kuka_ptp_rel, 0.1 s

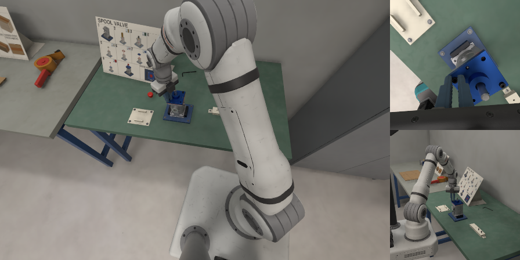R joints -49 38 97 0 46 165, 428 427 159, -1 -1 -100, 90 -44 0, 9. Torso joints 555. Camera -14 168 767, 45 13 -88, 28 -96 0

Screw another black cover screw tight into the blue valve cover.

PTP_REL {A1 -0.03, A2 0.00, A3 0.00, A4 -0.23, A5 -0.01, A6 -9.16}
GRIP(23.7)
